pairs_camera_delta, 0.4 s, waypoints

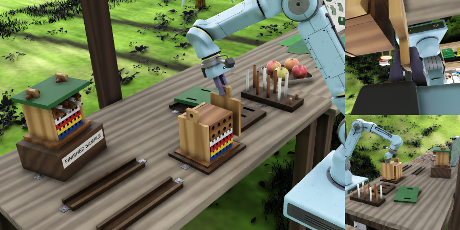R 165 -80 1343, 37 92 15, 70 -38 61, 12. Base. Camera 771, -8 -88 -47

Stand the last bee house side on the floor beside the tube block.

position x=-14 y=+9 z=-8 rotation rx=+0.3 ry=+0.0 rz=+0.0 grip=-12 | base forward=+0 left=+0 turn_left=+0.0
